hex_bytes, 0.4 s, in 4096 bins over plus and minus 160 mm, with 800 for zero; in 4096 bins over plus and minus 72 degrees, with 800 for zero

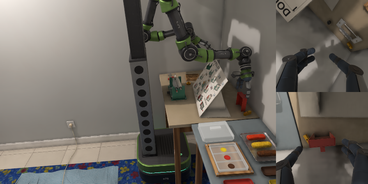R 588 728 1133, 0 100 0, 2 0 100, 104, tips 0 -61 146, 12 59 147, -12 60 147. L 487 595 1602, 75 62 -25, -26 62 74, 37, tips 0 28 145, 12 -26 147, -12 -26 146. Base. Camera 1659, -6 50 86, 99 12 0

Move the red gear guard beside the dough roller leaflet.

8127FF89E8018017F92D0800800800800800800800800800800800800800800800B5A800800800800800800800800800800800800
